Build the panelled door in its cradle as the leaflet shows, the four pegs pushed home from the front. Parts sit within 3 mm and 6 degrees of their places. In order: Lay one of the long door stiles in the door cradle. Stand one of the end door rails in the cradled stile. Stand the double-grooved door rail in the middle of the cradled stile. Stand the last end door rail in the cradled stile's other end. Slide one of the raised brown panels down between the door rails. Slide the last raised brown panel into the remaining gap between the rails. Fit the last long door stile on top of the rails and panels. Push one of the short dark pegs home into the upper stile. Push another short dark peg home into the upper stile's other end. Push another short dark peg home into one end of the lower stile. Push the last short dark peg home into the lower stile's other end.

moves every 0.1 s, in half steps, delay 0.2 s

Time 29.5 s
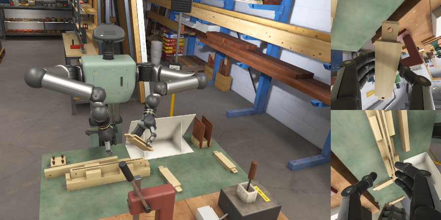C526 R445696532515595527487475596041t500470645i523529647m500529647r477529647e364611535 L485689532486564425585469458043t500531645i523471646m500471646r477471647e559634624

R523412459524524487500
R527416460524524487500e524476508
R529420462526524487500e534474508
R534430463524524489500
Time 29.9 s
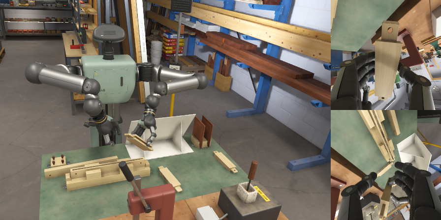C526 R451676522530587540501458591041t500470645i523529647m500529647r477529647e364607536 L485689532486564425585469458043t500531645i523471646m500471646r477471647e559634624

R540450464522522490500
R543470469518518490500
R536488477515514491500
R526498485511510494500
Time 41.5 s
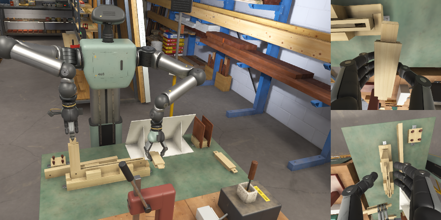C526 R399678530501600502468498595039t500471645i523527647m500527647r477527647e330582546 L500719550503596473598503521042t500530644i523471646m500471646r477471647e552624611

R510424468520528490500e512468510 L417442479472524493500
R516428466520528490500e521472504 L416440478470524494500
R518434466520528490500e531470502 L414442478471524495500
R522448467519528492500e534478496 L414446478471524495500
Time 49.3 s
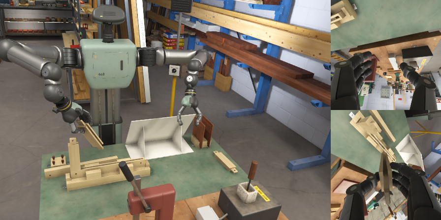C526 R418662517536586536521455587018t500482643i523517646m500518646r477518646e335586542 L543675566499585447600500499066t500543645i523459647m500459647r477459647e565612675

hold
L496498501
hold
hold
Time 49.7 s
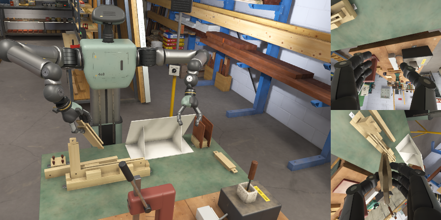C526 R418662517536586536521455587018t500481644i523517646m500517646r477517646e335586542 L543675566499585447600500499066t500543645i523459647m500459647r477459647e565612675

hold
R504502509496494501500 L510510508502498502500
R510510518493488503500 L526526517506494501500
R520516529487484507500 L544542526511492502500
R528520537483480507500e527482495 L557554534513490504500
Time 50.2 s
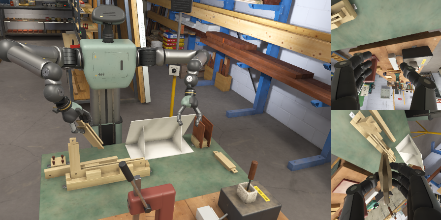C526 R418663518535586536520456587018t500481644i523517646m500517646r477517646e335585542 L543676567499585448600501500066t500543645i523459647m500459647r477459647e565612675

R531524545481476508500e535482493 L566562538515488503500
R531528547480474510500 L571566541517486503500
R532530549480472510500 L572568543517486503500
R533530546477472508500 L571568541517486503500
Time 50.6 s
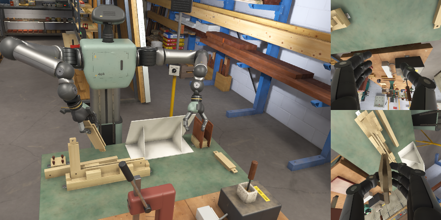C526 R424668525525592530508467594018t500481644i523517646m500517646r477517646e341582541 L555688573501590456600503507066t500543645i523459647m500459647r477459647e565613677

R531530547477472508500 L569568540517486503500
R531528547480472510500 L569568540519488502500
R530528547480474510500 L569566542519488502500
R530530547480474510500 L569566542517486503500e509504464
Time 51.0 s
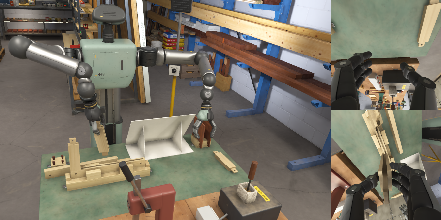C526 R431675534513598518490483598018t500481644i523517646m500517646r477517646e352580539 L571703582502595468598504518066t500543645i523459647m500459647r477459647e565615676

R527530544481476508500 L569568540517486503500
R523532536483480505500 L570564537516486501500
R512534522489488504500 L567568542517486503500
R502530510496494503500 L564566538517488503500
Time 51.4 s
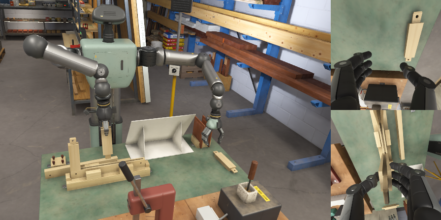C526 R438682544503600505471496596018t500481644i523517646m500517646r477517646e368578538 L587718591502598481596504528066t500543645i523459647m500459647r477459647e566616669

R496518503500498500500e512506498 L562562537516488501500
L555554532515488501500
L542540527511492502500
L526524519506496501500
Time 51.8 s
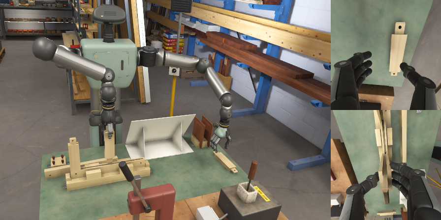C526 R440688547500600500465500594018t500481644i523517646m500517646r477517646e375580537 L603734600500600495593502537066t500543645i523459647m500459647r477459647e566622656

L512510510
L501500504502498498500
hold
hold
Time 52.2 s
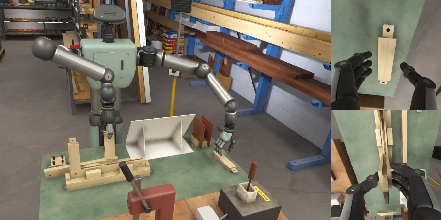C526 R440688547500600500465500594018t500481644i523517646m500517646r477517646e375580537 L610740604499600500591501541066t500543645i523459647m500459647r477459647e565626648

hold
hold
R496498501
R496498499
hold
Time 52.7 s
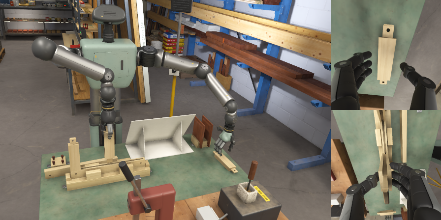C526 R440688547500600500465500594018t500481644i523517646m500517646r477517646e375580537 L610740604500600501591500542066t500543645i523459647m500459647r477459647e565626648

hold
hold
R494510503502500500500 L498510502
R493520503 L498524502
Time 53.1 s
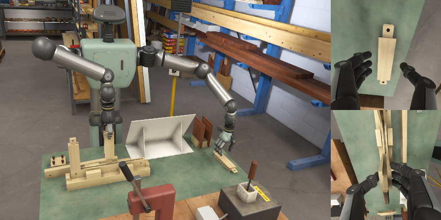C526 R440688546500600500465500594018t500481644i523517646m500517646r477517646e374580537 L610740604500600501591500542066t500543645i523459647m500459647r477459647e565626648

R494524501 L496538503498502500500
R498522498 L496544501t500498500i500502500m500502500r500502500
R498526500 L496542503t500495500i500505500m500505500r500505500
R496530503 L496536503t500491500i500509500m500509500r500508500
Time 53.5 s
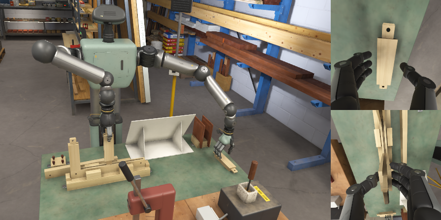C526 R439693546500600501465499594018t500481644i523517646m500517646r477517646e375582536 L610747604499600500591501541066t500543645i523459647m500459647r477459647e564629645

R496528503500500500500 L496524503t500489500i500511500m500511500r500510500
R496520503 L496514501t500488500i500511500m500511500r500512500
R496510501 L496506503t500492500i500507500m500503500r500507500
Lt500495499i500501499m500502499r500501499
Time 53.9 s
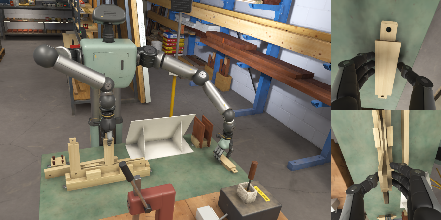C526 R440699546500600501465499594018t500481644i523517646m500517646r477517646e376587535 L610754604499600500591501541048t500534645i523468647m500468647r477468647e562635642

Lt500485496i500506498m500506498r500505498
Lt500476492i500511497m500512497r500511497
Lr500512497
Lt500476492i500515497m500515497r500515497
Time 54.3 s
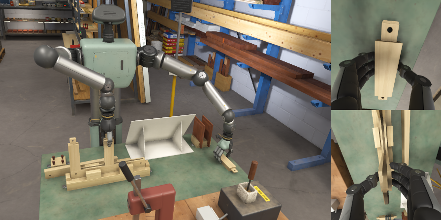C526 R440699546500600501465499594018t500481644i523517646m500517646r477517646e377587535 L610755604499600500591501541044t500532645i523470646m500470646r477469647e562636641

Lm500516497
hold
Rt500515494i500491497m500492498r500490496 L498494500
Rt500505498i500497499m500497499r500496499 L498480500
R496500501t500499500i500501500m500501500r500501500 L496460501
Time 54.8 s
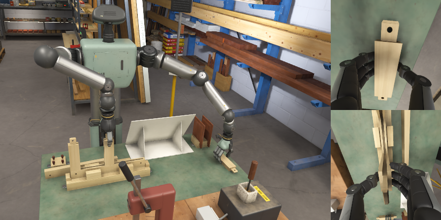C526 R440699546500600501465499594018t500481644i523517646m500517646r477517646e377587535 L610755604499600500591501541043t500531644i523470647m500470647r477470647e562636641

R496498503 L496434501
R494496503i500501500m500501500r500501500 L492420500498502500500
R494480503t500499500i500501500m500501500r500501500 L471426487494512503500e513454534
R496458501t500497500i500503500m500503500r500503500 L446442474489522508500e508464533
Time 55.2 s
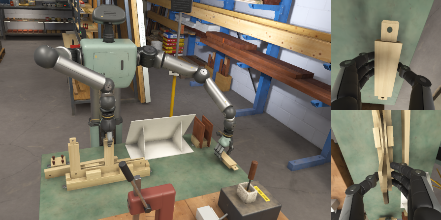C526 R440699546500600501465499594022t500479644i523519646m500519646r477519647e377587535 L610748604500600500591500541043t500531644i523470647m500470647r477470647e564631645

R496434501t500492500i500507500m500507500r500508500 L432454464484528511500e506472529
R498420502t500491500i500509500m500509500r500509500 L430460463482530512500
R502412502500494498500e484444523 L427464461482530512500
R506410497497486494500 L427466461484530511500
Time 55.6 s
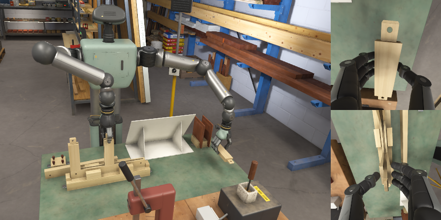C526 R439691546500600501465499594028t500476644i523522646m500522646r477522647e374582536 L600735599494600493596508527043t500531644i523470647m500470647r477470647e566622655

R511416494494476491500 L429464461484530511500
R517426493492468489500 L429464461484530513500
R518434488491466487500 L429464461482530514500
R518440488491466485500 L429464461482530512500
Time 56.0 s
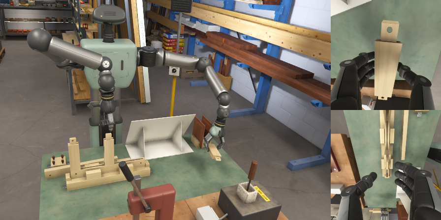C526 R441672545504600499456503590041t500470644i523529646m500529646r477529647e369571541 L585728590483597483598518503043t500531644i523470647m500470647r477470647e567620660

R520444490491466485500 L427464461484530511500
R520448490489466486500e482480514 L427464461484530511500
R520454488489468486500e482482512 L429466461482530514500
R520458490489466486500e479490508 L429464461482530514500
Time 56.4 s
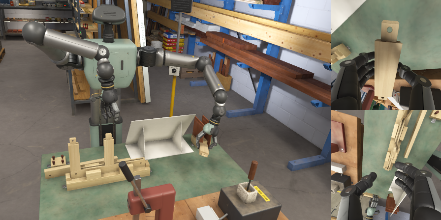C526 R447659543515599495435514575042t500469644i523529646m500529646r477529647e363565545 L569720581469592477594526478043t500531644i523470647m500470647r477470647e567619660

R520464490489466484500e479498506 L427464461484530511500
R522468488489466484500 L427464459484532511500
R520478486489468486500 L429466459482530512500
R522486486489468486500 L429466461482530512500e501492461
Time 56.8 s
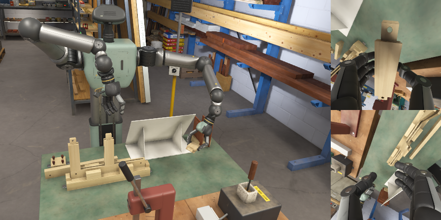C526 R452650540527596492421527554042t500469644i523529646m500529646r477529647e358562547 L554713572455586474584530454043t500531644i523470647m500470647r477470647e567618657

R524496485489466486500 L429466461484530513500e494494456
R526500485489468484500 L429464459484530513500e494500450
R524504485491470485500 L429466461484530511500
R520504488491472487500 L429466461482530512500
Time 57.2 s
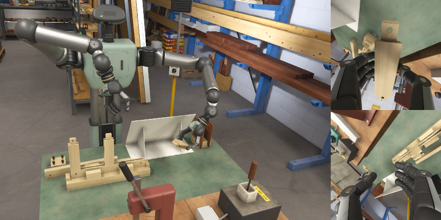C526 R458647536539592493413539530042t500469644i523529646m500529646r477529647e355564547 L538706562442578476568529433043t500531644i523470647m500470647r477470647e566617649

R513502491492480491500 L429466461482530512500
R507502495495488493500 L427466461484528511500
R502500500497494496500 L427464461484528511500
L429466461484530511500
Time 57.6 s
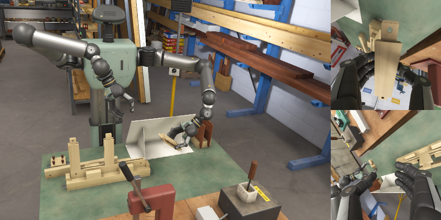C526 R463648533548588496413548510042t500469644i523529646m500529646r477529647e354568544 L523699553430569481547525416043t500531644i523470647m500470647r477470647e564618639

L427464457482530512500
L427466457482530512500
L429466461484530511500
L427466461484530513500
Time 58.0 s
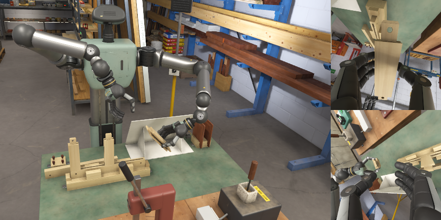C526 R464648533550587496414550507042t500469644i523529646m500529646r477529647e354569544 L507691544421561490525517405043t500531644i523470647m500470647r477470647e560617626

L432468464486526511500
L439472467485524509500
L457478476489518506500
L471484487493512505500
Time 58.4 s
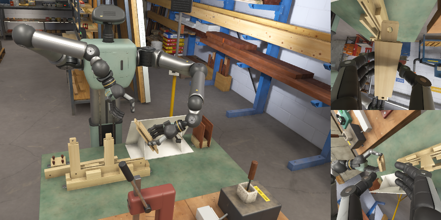C526 R464648533550587496414550507042t500469644i523529646m500529646r477529647e354569544 L494685536415553500505508400043t500531644i523470647m500470647r477470647e552616610

L485492497
hold
hold
hold
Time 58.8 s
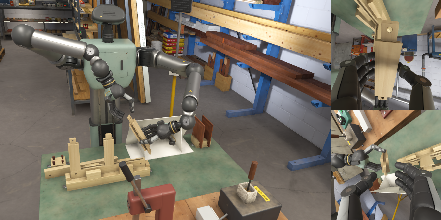C526 R464648533550587496414550507042t500469644i523529646m500529646r477529647e354569544 L486681531413550507492500400043t500531644i523470647m500470647r477470647e547615603

hold
hold
B497498504
B490491517
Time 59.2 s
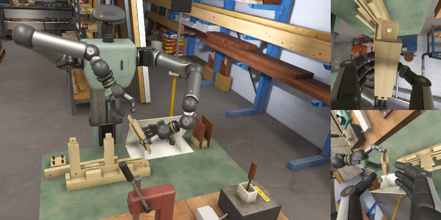C526 R464648533550587496414550507042t500469644i523529646m500529646r477529647e353569544 L486681531413549507492501400043t500531644i523470647m500470647r477470647e547615604

L497496505 B480481535
B471471551
B466466560
R487494507500500498500 B465465561
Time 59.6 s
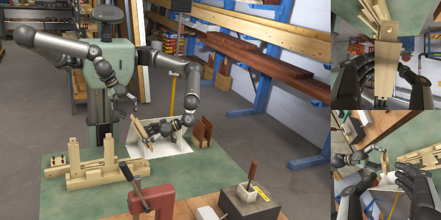C526 R467648539549587500413549501042t500469644i523529646m500529646r477529647e354569544 L489682539413549501500501400043t500531644i523470647m500470647r477470647e545615613

R494498499 B467468557
B473474547
B483483532
B493492515
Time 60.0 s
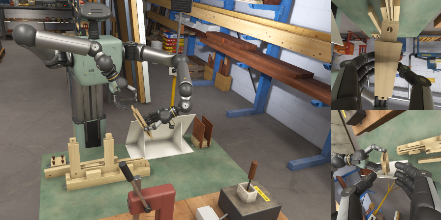C526 R464647560550586508415550485042t500469644i523529646m500529646r477529647e355569542 L486681564415550485518500402043t500531644i523470647m500470647r477470647e531615645

hold
hold
hold
hold
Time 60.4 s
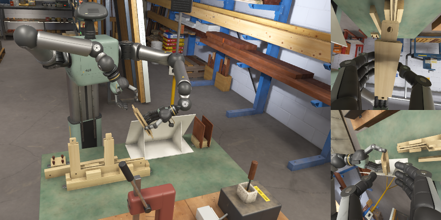C526 R466648561549587511415550482042t500469644i523529646m500529646r477529647e357569541 L487682566415549482522501402043t500531644i523470647m500470647r477470647e525615653

hold
hold
hold
hold
